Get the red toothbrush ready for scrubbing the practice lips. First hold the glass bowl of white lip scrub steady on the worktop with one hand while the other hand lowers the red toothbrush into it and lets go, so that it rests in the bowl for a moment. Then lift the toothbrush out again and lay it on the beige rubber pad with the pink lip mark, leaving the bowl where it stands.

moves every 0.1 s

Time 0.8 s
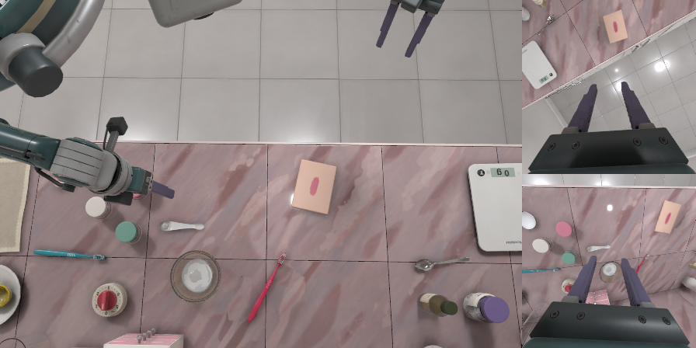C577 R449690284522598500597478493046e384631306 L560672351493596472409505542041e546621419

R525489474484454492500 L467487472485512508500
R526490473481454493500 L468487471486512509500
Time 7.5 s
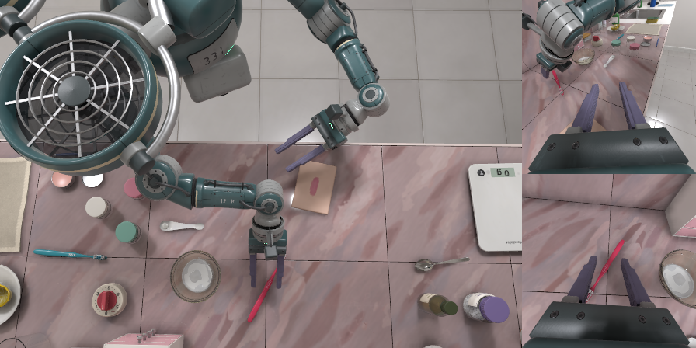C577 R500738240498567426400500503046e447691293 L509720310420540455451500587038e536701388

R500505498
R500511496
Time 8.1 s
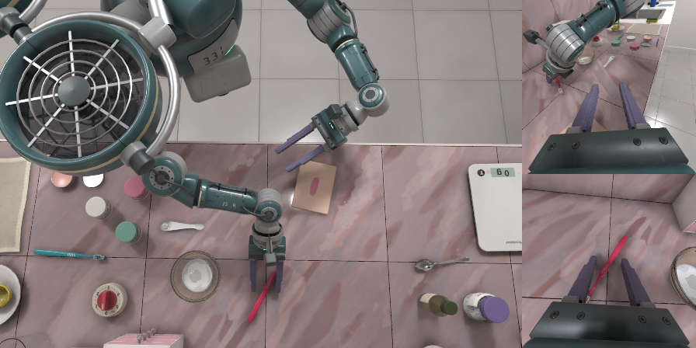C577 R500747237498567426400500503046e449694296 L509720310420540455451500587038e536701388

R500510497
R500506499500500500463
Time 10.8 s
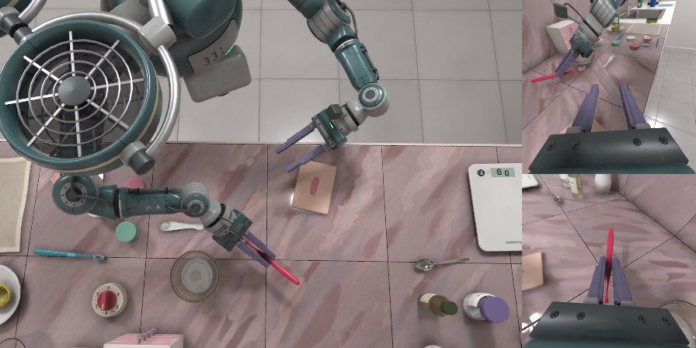C577 R502734255567557453443500418012e408687285 L509720310420539455451500587038e536701388

R493497525499474497500
R492497527499474497500
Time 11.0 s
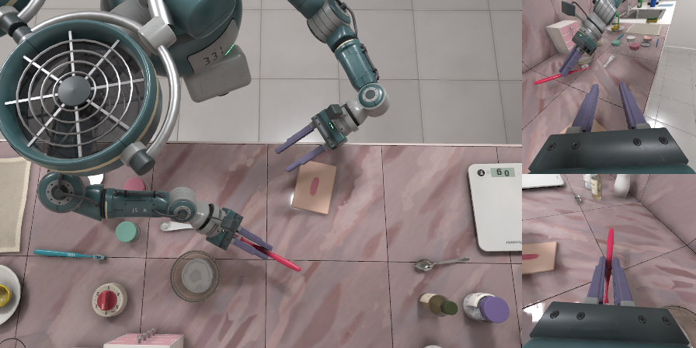C577 R501734259576555465458499409012e403684286 L509720310420539455451500587038e536701388

R490497528500475497500
R491497523500480498500
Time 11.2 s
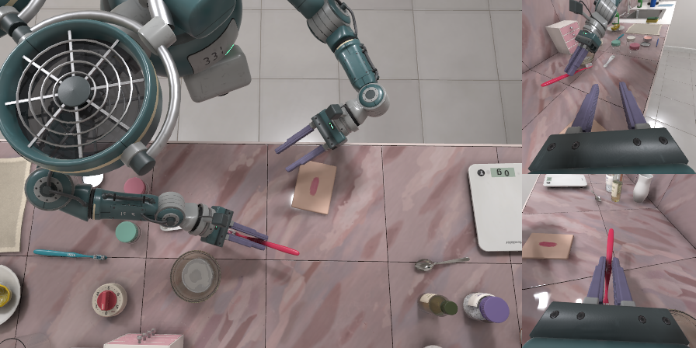C577 R499734265582554479475500403012e399680286 L509720310420539455451500587038e536701388

R493497518500485498500
R495498516500487498500
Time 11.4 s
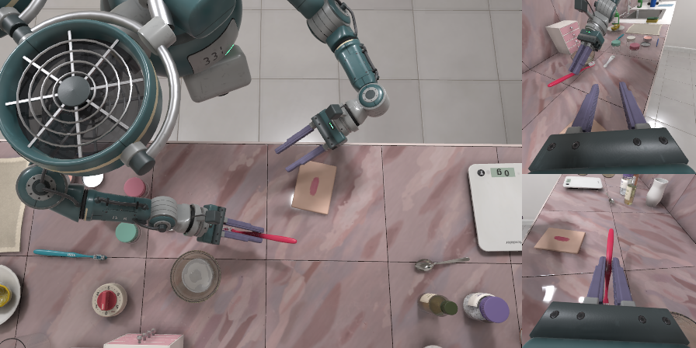C577 R497733269584553488486500401012e398676286 L509720310420539455451500587038e536701388

R494498515500488498500
R491498516499487498500e509476497
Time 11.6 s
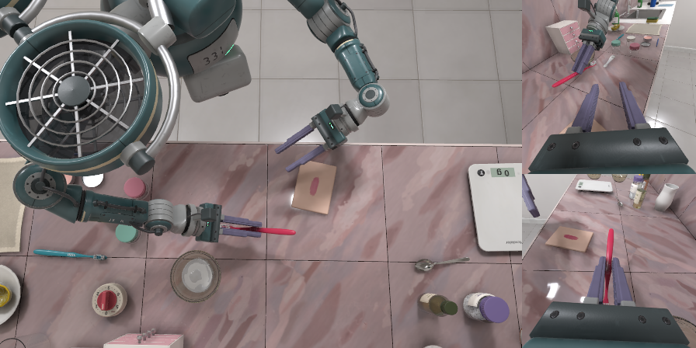C577 R496732272586551495494500400012e400670285 L509720310420539455451500587038e536701388

R488498520500484498500e503484499
R485498526500481498500e495493502
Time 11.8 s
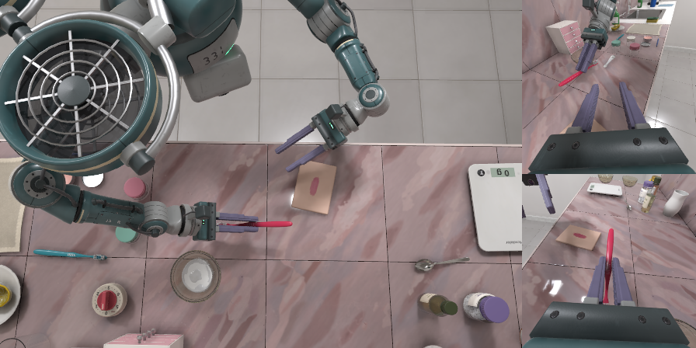C577 R494731275587549504504499400012e400667285 L509720310420539455451500587038e536701388

R482499532501478499500e491500503
R480499535501476498500e492502503
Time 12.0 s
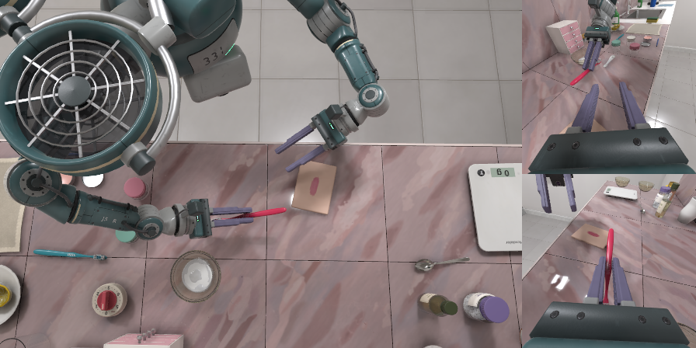C577 R491731282586548516519500402012e398667286 L509720310420539455451500587038e536701388

R480498534501476498500e494502502
R482498529501478498500e496504501
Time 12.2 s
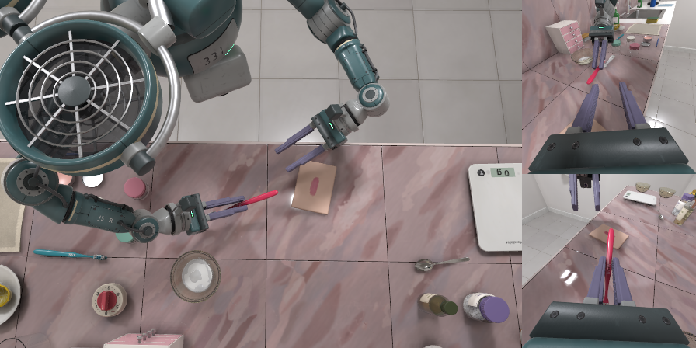C577 R488731287584547527531500405012e397667286 L509720310420539455451500587038e536701388

R487499521501484499500
R492499513500491499500
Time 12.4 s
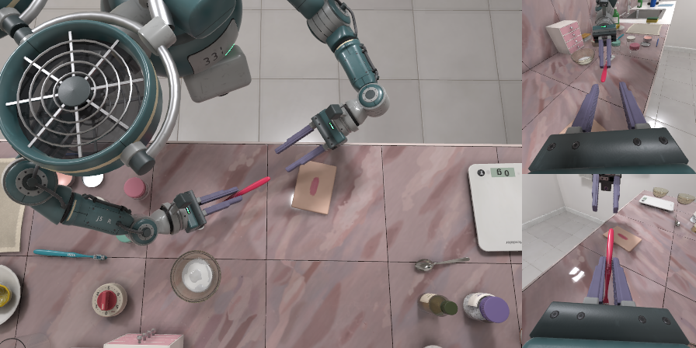C577 R483730293579546541546500411012e397668286 L509720310420540455451500587038e536701388

R497499506500496499500
hold
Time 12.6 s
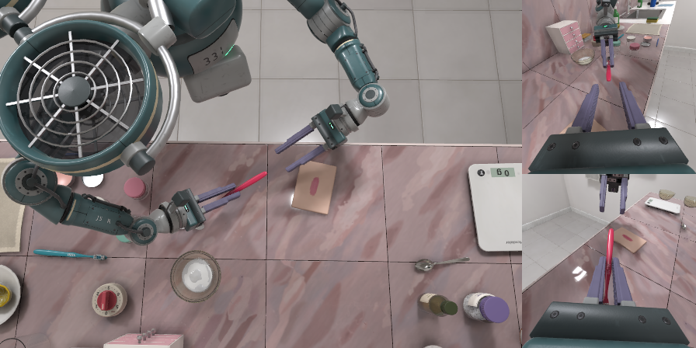C577 R483730295578545544549500413012e396668286 L509720310420540455451500587038e536701388

hold
hold
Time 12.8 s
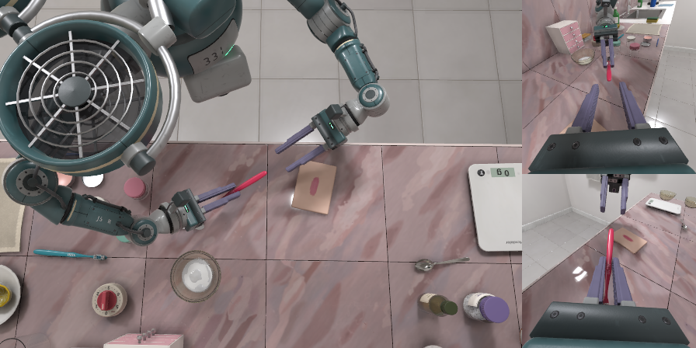C577 R483730295578545544549500413012e397668286 L509720310420540455451500587038e536701388

hold
L496502498
L491505495
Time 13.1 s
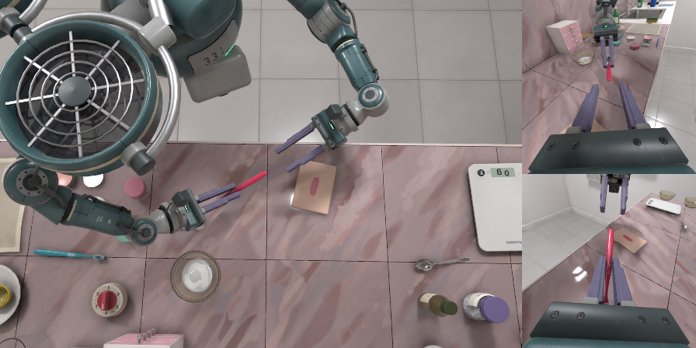C577 R483730295578545544549500413012e397668286 L509720309420540455451500587038e536701387

L484508490500501501500
L480511487
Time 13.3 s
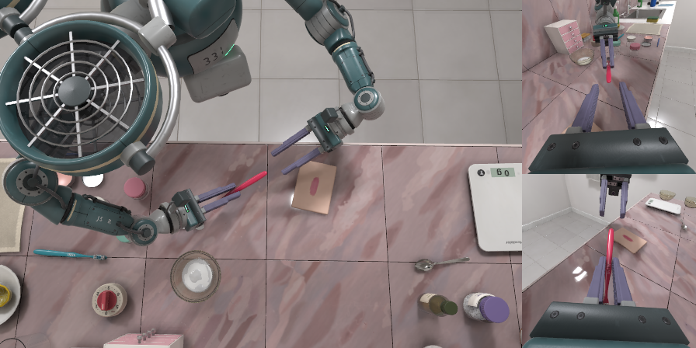C577 R483730295578545544549500413012e397668286 L507721308420539455451500587038e534702386

L477512486
L477512487
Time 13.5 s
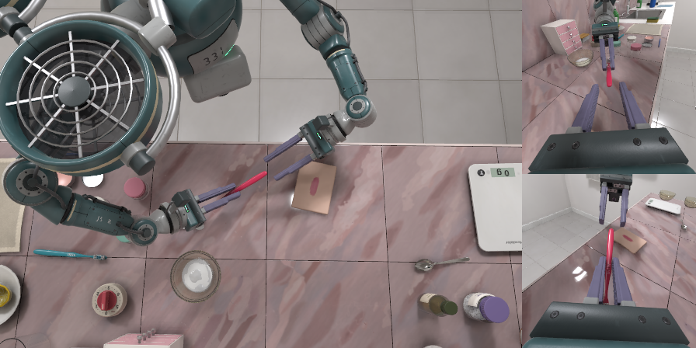C577 R483730295578545544549500413012e397668286 L501724305419539456452500588038e532703384

L480510489
L484507490
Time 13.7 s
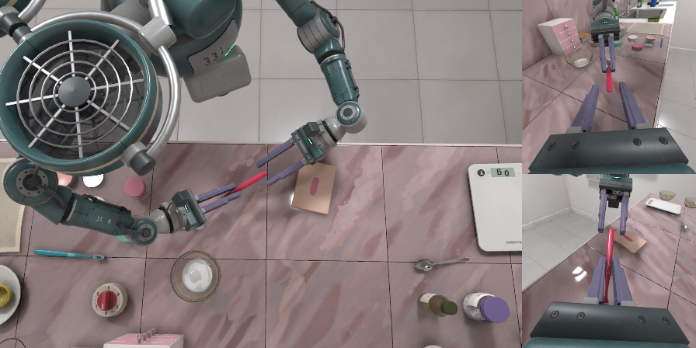C577 R483730295578545544549500413012e397668286 L497726302419539456452500588038e530704382

L489504494
L494503497500500499471
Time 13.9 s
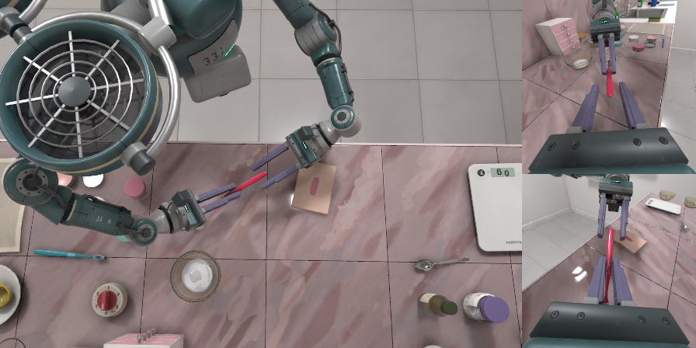C577 R483730295578545544549500413012e397668286 L494727301419539456452500588038e528705381

L498502499
L499501499500500500500
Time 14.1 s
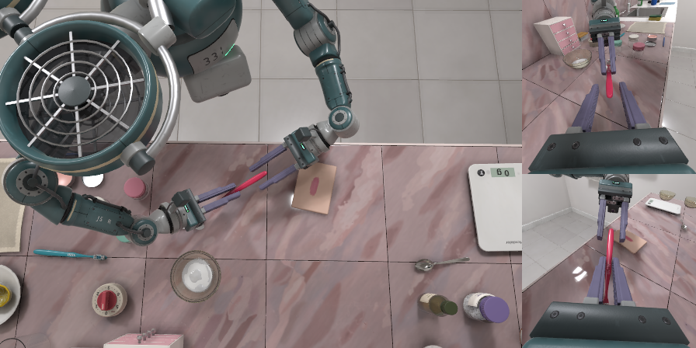C577 R483730295578545544549500413012e397668286 L494728301419539456452500588038e528705381

hold
L500500500
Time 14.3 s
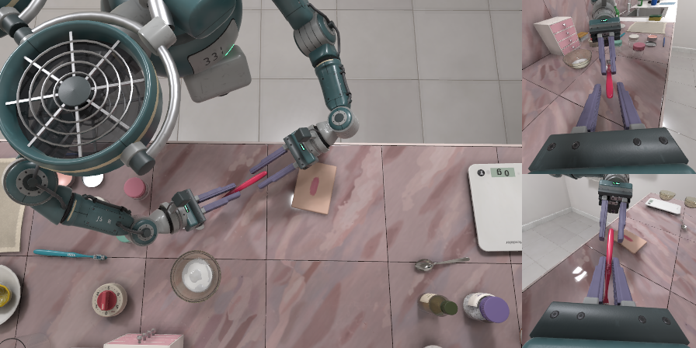C577 R483730295578545544549500413012e397668286 L494728300419539456452500588025e528705381

hold
hold
